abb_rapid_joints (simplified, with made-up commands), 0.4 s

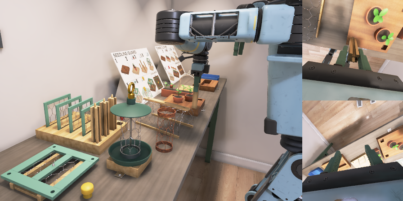R joints 130 66 -108 130 105 -90 61, 330 -290 1121, 0 -1 -100, -1 100 -1, 66. L joints 97 20 -99 107 84 -81 -75, 383 34 971, 1 -1 -100, 30 -95 1, 28. Torso joints 506. Base. Camera -74 914 1225, 60 -73 -32, -76 -65 4
T_ROB_R: MoveAbsJ [130.1,66.4,-107.7,129.7,104.9,-90.4,60.9], v10, fine, tool0;
T_ROB_R: g_MoveTo 66.2;
T_ROB_L: MoveAbsJ [97.3,19.8,-98.8,106.6,83.8,-81.0,-75.0], v10, fine, tool0;
T_ROB_L: g_MoveTo 28.3;
Set_torso [506.5];
Set_base [0.0,0.0,0.0];

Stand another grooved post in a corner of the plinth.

T_ROB_L: MoveAbsJ [98.3,20.0,-97.9,107.1,85.0,-81.9,-74.9], v30, fine, tool0;
T_ROB_L: g_MoveTo 35.5;
